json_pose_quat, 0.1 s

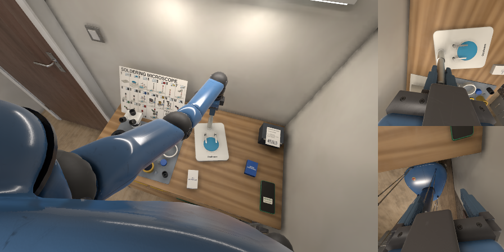R 137 -222 147, 5 0 -100, 0 -100 0, 94. L 659 63 184, 0 0 -100, -100 -8 0, 21. Base. Camera 96 20 941, 49 15 -86, 30 -95 0
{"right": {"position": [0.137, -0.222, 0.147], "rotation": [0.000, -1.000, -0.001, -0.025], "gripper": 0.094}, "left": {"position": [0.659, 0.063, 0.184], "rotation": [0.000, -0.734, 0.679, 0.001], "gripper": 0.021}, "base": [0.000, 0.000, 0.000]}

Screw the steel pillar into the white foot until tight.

{"right": {"position": [0.136, -0.222, 0.147]}, "left": {"position": [0.659, 0.064, 0.184], "rotation": [0.000, -0.566, 0.824, 0.000], "gripper": 0.011}}
